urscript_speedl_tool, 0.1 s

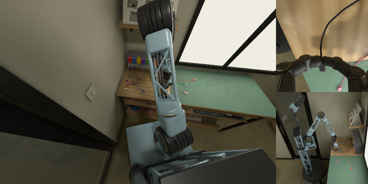R 278 793 571, 13 99 -1, 36 -4 93, 0, tips 0 -13 158, 30 126 155, 0 8 161, -30 124 157. Base. Camera 1626, 0 82 58, 100 0 0

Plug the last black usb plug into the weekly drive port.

speedl(in_tool([0.032, 0.109, -0.210, 0.01, 0.00, -0.48]), a=5)
rq_move(255)
set_thumb([0.000, 0.000, 0.000])
set_index([0.000, 0.000, 0.000])
set_middle([0.000, 0.000, 0.000])
set_ring([0.000, 0.000, 0.000])
set_base([0.000, 0.000, 0.00])
